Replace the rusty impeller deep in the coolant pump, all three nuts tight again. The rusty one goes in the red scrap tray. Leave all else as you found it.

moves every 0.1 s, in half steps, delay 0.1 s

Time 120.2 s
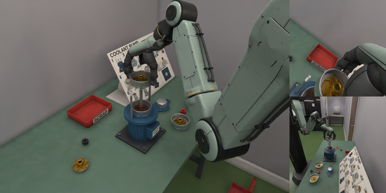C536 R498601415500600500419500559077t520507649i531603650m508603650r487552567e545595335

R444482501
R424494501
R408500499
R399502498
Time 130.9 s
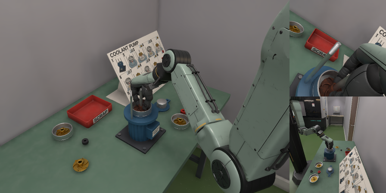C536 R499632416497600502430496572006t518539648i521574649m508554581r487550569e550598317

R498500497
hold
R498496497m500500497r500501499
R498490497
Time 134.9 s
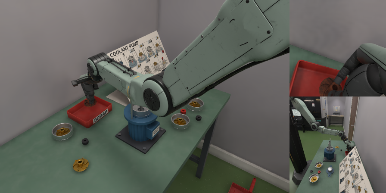C536 R439650447498600503447497585006t520539649i521574649m508554576r487551567e514579357

hold
hold
R500510500
R498526501
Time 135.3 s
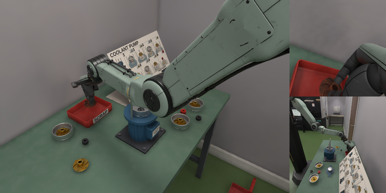C536 R439650447498600504448496585006t520539649i521574649m508554576r487551567e514579357

R498538501
R498542501
R500542500t502523492i503480493
R502538499
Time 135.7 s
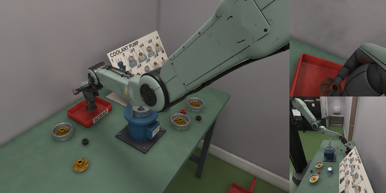C536 R439660448498600503448496585006t520539649i521574649m508554576r487551567e512576360

R500528500
R500520500
R500510500
hold
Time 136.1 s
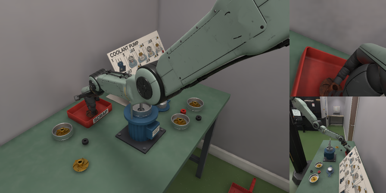C536 R439665448498600504448496585006t520539648i521574649m508554576r487551567e510573362

hold
R500502500t502518494i502485495
Rt501506499i501495499
Rt500499500i500501500
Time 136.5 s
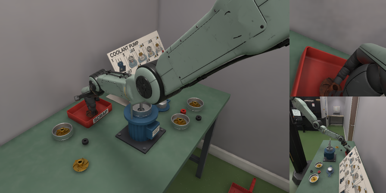C536 R439665448498600504448496585006t519539648i521575650m508554576r487551567e510573362

hold
Rt501499500
Rt501499500i500500499
R502486499t501497500i500502500
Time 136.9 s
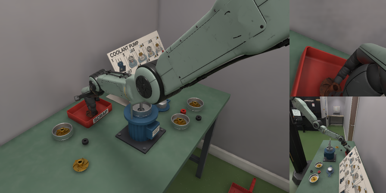C536 R439665448498600504448496585009t519537649i521577650m508554576r487551567e510573362

R500470497t500491500i499507500m500499503r500499504
R500452497500498500500t500492500i499508500m500499504r500498506
R500444490t500495500i499504500m500498509r500499506
R501458463500494500500m500499505r500499507
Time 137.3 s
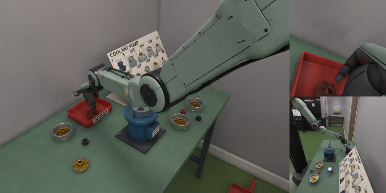C536 R439657447498600504447495585020t519530649i520583650m508553579r487550571e512577359

R504478433500490500500r500499506
R506488414497488500500m500500503r500499505
R505492407497488500500r500499503
R504498402500488500500
